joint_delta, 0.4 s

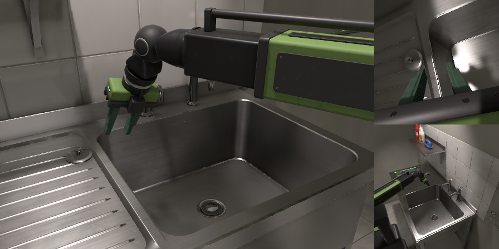R joints 65 119 0 -61 -150, 378 -690 980, 21 -44 -87, -97 2 -24, 40. Torso joints 704. Camera 599 25 1349, -45 -77 -44, -86 51 0

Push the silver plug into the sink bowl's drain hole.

R466645501341501500
